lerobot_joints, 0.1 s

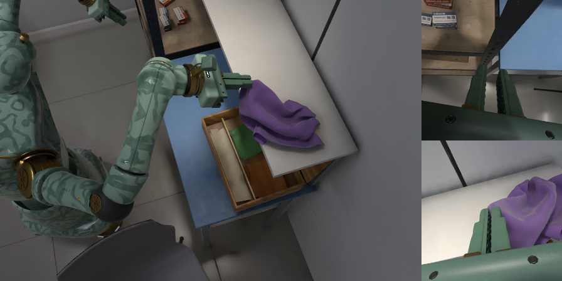R joints 153 46 -92 80 -140 89 20, 705 -345 465, 90 -19 -38, -21 -98 0, 2. L joints 139 62 -92 126 -115 87 23, 546 208 203, 55 -24 -80, -34 -94 5, 14. Torso joints 129. Base. Camera 437 -703 1144, 18 35 -92, 89 -45 0
{"right_j1.pos": 152.6, "right_j2.pos": 45.7, "right_j3.pos": -92.4, "right_j4.pos": 80.5, "right_j5.pos": -139.8, "right_j6.pos": 88.9, "right_j7.pos": 19.6, "right_grip.pos": 2, "left_j1.pos": 138.8, "left_j2.pos": 62.3, "left_j3.pos": -91.9, "left_j4.pos": 126.2, "left_j5.pos": -115.4, "left_j6.pos": 87.2, "left_j7.pos": 23.0, "left_grip.pos": 13, "t1.pos": 129.1, "forward.pos": 0.0, "left.pos": 0.0, "turn_left.pos": 0.0}

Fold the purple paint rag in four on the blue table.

{"right_j1.pos": 153.3, "right_j2.pos": 46.3, "right_j3.pos": -92.3, "right_j4.pos": 82.0, "right_j5.pos": -139.6, "right_j6.pos": 89.8, "right_j7.pos": 19.7, "right_grip.pos": 1, "left_j1.pos": 138.3, "left_j2.pos": 61.0, "left_j3.pos": -90.2, "left_j4.pos": 127.2, "left_j5.pos": -115.7, "left_j6.pos": 85.0, "left_j7.pos": 25.0, "left_grip.pos": 16, "t1.pos": 129.1, "forward.pos": -0.2, "left.pos": 0.0, "turn_left.pos": 0.0}
